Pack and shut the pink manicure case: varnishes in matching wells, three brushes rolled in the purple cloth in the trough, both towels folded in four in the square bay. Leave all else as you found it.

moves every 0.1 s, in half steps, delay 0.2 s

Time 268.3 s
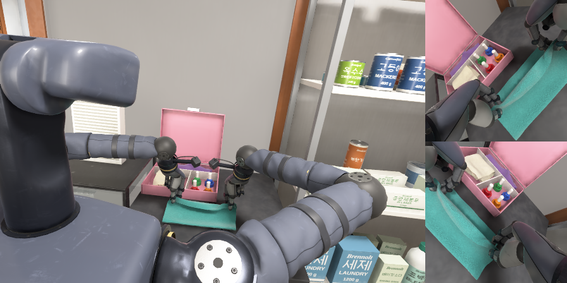C519 R528623430504597476484525596001t518539624i523556625m506554624r490543556l478541551e578559356 L478623432493597476472475407001t515461623i523445624m506444624r490457556l478458551e395571403

R502522513494500499500e487496519 L499524516494500502500
R502518513494500499500e487500519 L500520514494500502500
R500512507 L499512508
hold
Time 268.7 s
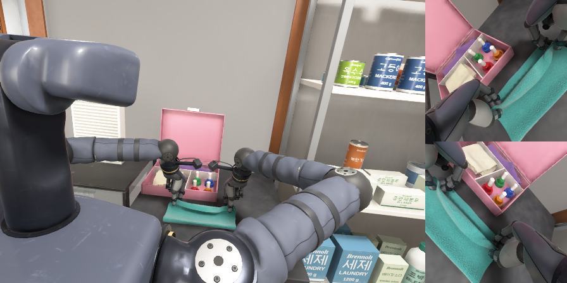C519 R528628433505595470484530594001t518539624i523556625m506554624r490543556l478541551e575559360 L478628436492595471473470409001t515461623i523445624m506444624r490457556l478458551e398573403

R500500500
hold
hold
Rt500522490 Lt503482493
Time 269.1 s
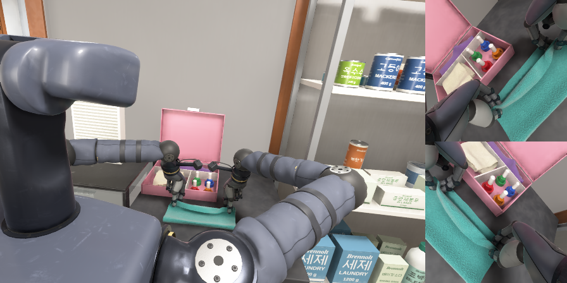C519 R528629434505595470484531594001t518539624i523556625m506554624r490543556l478541551e575560361 L478629436492595470473469409001t515461623i523445624m506444624r490457556l478458551e398574403

R502498499t499512495i499496498m500499498r500499502l500499501 L500500500t502492497i500501499m500501499r500501502l500501501
Rt498491500i500512500m501515501r500499503l501498506 Lt501511501i501486501m500486501r500501504l501502505
Rt497476501i500522500m501524501r500498508l501498505 Lt500524501i500476501m500478501r500502508l501502507
Rt497472501i500522500m500524501r500499505 Lt500527502i500476501m500477501r500501505l501501506
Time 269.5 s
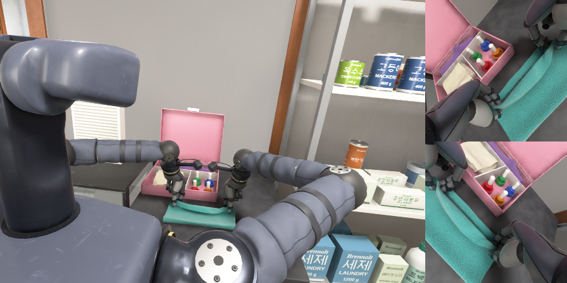C519 R528629434505595470484531594002t518539623i523557625m506556624r490543557l478541551e575560361 L478629437492595470473469409003t515461623i524444624m506443624r490458557l478459551e398574403

Rt499480500m500514500l500500502 Lt500518501i500487500m500487500
Rt500493500i500505500m500505500r500500502 Lt500507500r500500502l500500502
Rl500500502
Rm500499500r500500502 Lr500500502
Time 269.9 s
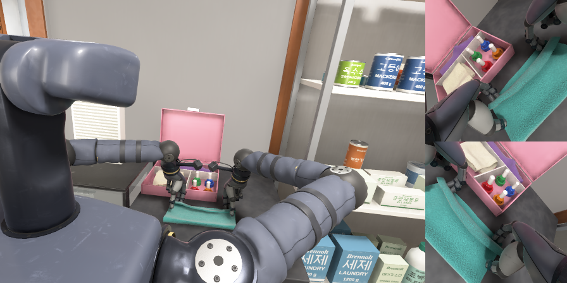C519 R528629434505595470484531594052t515513624i523580625m506581625r490541563l479539557e575560361 L478629437492595470473469409052t515487625i524419625m506420625r490459563l479461558e398574403

Rr500500502l500500502 Lr500500502
hold
Rr500499501 L500498500
R498498501503500500500 L500496503504500499500
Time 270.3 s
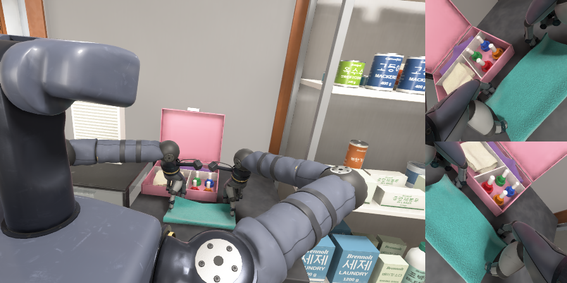C519 R528629434505595470484531594052t515513625i523581625m506580625r490541565l478539559e575560361 L478629437492595470473469409053t515487624i524420625m506419625r490460565l478461559e398574403

R500496503507500500500 L500496503507500500500
R501494502508500501500l501500500 L500496503509500499500
R502490503511500502500 L500492503509500496500
R501488504514500502500 L500488503512500496500
